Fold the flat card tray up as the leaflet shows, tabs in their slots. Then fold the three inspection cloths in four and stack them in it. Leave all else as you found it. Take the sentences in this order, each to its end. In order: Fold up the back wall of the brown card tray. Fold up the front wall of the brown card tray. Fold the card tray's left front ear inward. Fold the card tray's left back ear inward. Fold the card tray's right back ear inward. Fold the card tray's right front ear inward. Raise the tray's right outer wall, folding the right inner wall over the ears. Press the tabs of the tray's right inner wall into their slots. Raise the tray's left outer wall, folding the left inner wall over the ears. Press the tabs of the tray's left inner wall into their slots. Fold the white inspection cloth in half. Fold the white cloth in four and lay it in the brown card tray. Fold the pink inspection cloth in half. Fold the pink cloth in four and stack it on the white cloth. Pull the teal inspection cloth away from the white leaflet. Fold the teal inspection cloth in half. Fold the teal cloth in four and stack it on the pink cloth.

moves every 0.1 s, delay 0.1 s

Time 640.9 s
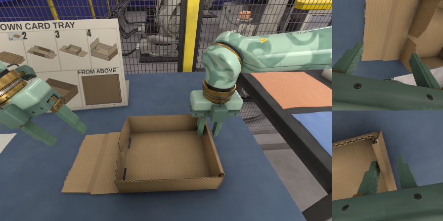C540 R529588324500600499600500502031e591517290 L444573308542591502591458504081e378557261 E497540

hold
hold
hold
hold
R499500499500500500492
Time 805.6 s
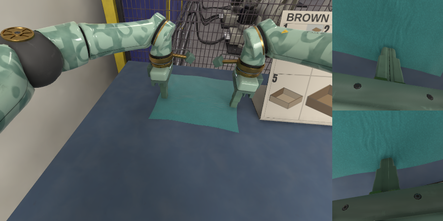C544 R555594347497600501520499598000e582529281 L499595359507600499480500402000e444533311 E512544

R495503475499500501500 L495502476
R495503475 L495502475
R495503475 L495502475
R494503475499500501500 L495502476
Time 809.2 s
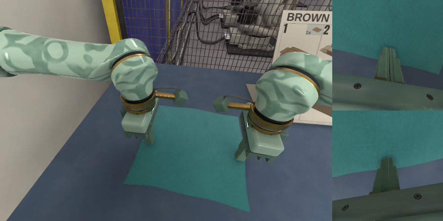C544 R545591299497600501520500598000e608518263 L489592311507600499480500402000e414529305 E512544

R502497506500500501534 L502498507500500501540
R501497506 L501498507500500501512
R501499506 L501499506
R501502505 L501502505
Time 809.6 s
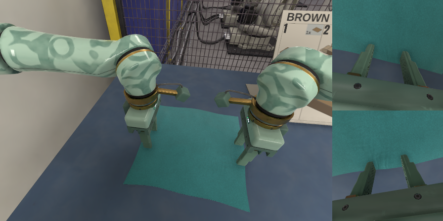C544 R545590302495600501520500598046e608518264 L490591314506600499480500402047e415528306 E512544

R501503504 L501503505
R501503503 L501503504
R500504502 L501504502
R500506501 L500505501
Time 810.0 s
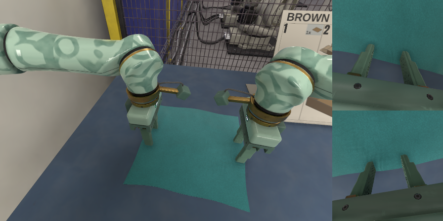C544 R546591304495600501520500598046e607519264 L490592316505600499480500402047e416528306 E512544

R500506500 L500506500
R500505499 L500505499
hold
R500503499
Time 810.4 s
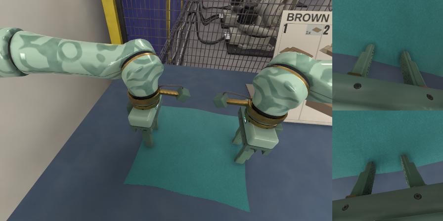C544 R546594304495600501520500598046e607521265 L490594316506600499480500402047e417530307 E512544

hold
hold
R500503499500500501497 L500503499500500500497
hold
R500503500501500500497 L500503500501500500497
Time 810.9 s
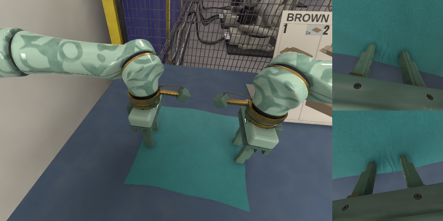C544 R546594304495600501520500598043e607521265 L490594316505600498480499402044e417530307 E512544

hold
R500503500500500500497 L500503500500500500497
hold
R500503500500500500497 L500503500501500500497
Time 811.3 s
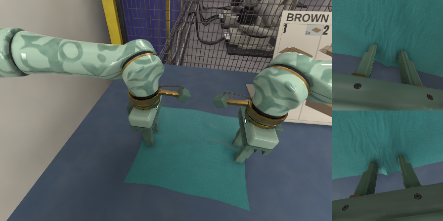C544 R546594304495600501520500598038e607521265 L490594316505600498480499402039e417530307 E512544

hold
R500503500501500500497 L500503501500501500497
hold
R500503500500500500497 L500503500500500499497
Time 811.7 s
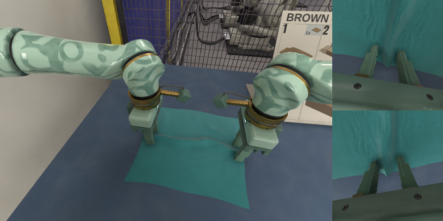C544 R546594304495600501520500598032e607521265 L490594316505600498479499402033e417529307 E512544

hold
R501503500500500500497 L499503500501500500497
hold
R500503500500500500497 L500503500500500500497
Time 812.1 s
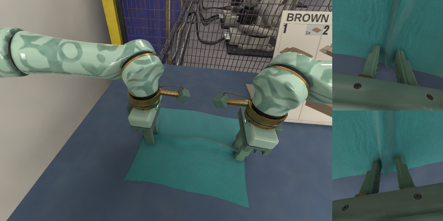C544 R546594304495600501520500598027e607521265 L490594316505600499480500402028e417530307 E512544

hold
R500503500500500500497 L500503501500500500497
hold
R500503500501500500497 L500503500500500500497
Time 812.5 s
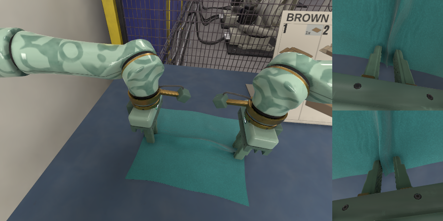C544 R546594304495600501520500598021e607521265 L490594316505600499480500402022e417530307 E512544

hold
R500503500500500501497 L500503500500500500497
hold
R500503501500500500497 L500503500500500500497
